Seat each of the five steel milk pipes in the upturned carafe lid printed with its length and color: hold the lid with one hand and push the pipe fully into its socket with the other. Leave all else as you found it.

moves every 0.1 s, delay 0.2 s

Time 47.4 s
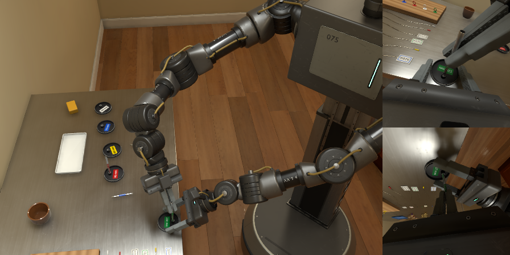C545 R484751411530580447587500549005e489689502 L478764411414548486484500599065e598709420

R499498500
hold
hold
R500498500
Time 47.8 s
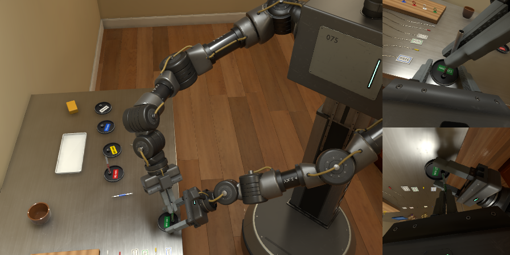C545 R484751411529581448587500549005e489688502 L478764411414549486484500599065e598709419

hold
L501501499500500500527
hold
hold
hold
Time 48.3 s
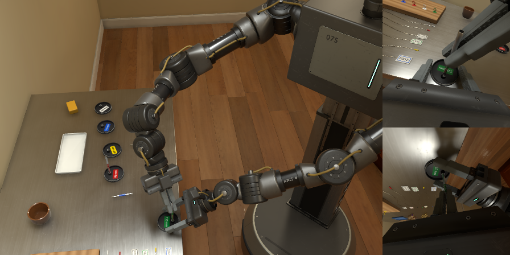C545 R484750411529581448587500549005e489688502 L478764411414548486484500599065e598709419

L500499501
hold
R500499501 L501499500
R498493501 L507496500500501500500
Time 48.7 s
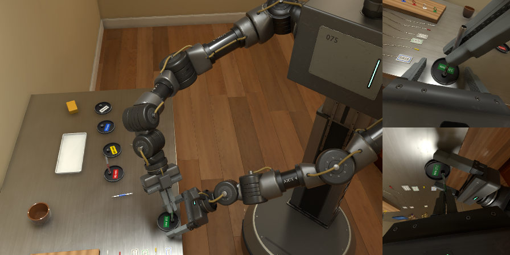C545 R484750411529581448587500549005e489688502 L478765411414549486484500599092e598709419

R493486501500503500500 L516492501500502499500
R478480501500513500500 L529486501500503499500
R463479503500524500500 L540481502500504499500
R448484505500533500500 L549476501500505499500
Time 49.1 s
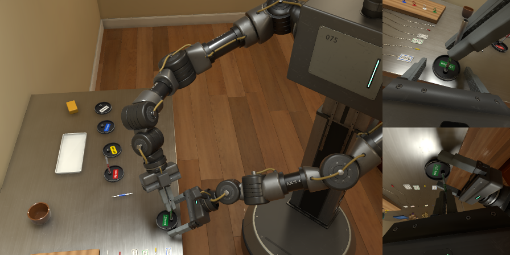C545 R483748411528580448588500548005e488687502 L481763412414549487485500599092e602711414

R440492506500537500500 L553473501501506499500
R439502507500537500500 L555472500501507499500
R443510507500535501500 L554473500501507499500
R455517506500529501500 L549475499500506499500
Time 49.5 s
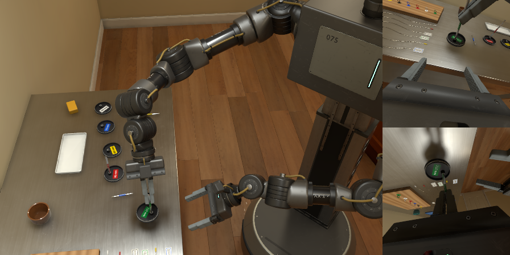C545 R465741413507581441599499510005e486686508 L499754412414550492491500600092e620716396

R468520504500523501500 L542479499500505499500
R482519503500514501500 L531485499500504499500
R492514502500507501500 L520490500
R498508500 L510495500500502500500
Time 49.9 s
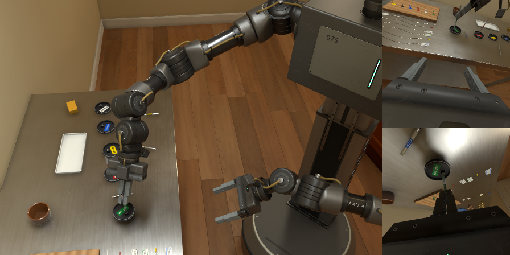C545 R446747415483581444595500470005e487689509 L518744412414551499499500600092e637716383

R500504500
hold
hold
hold
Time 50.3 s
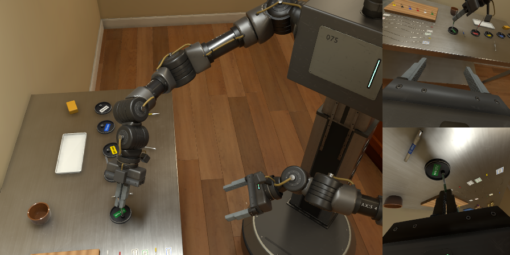C545 R444750416478580445593500464005e488691508 L524742412414552501502500600092e641715380

R501500501500500500540
R501500501500500500540
R501500501500500500540
R501499502500499500540
R502497508501498503540
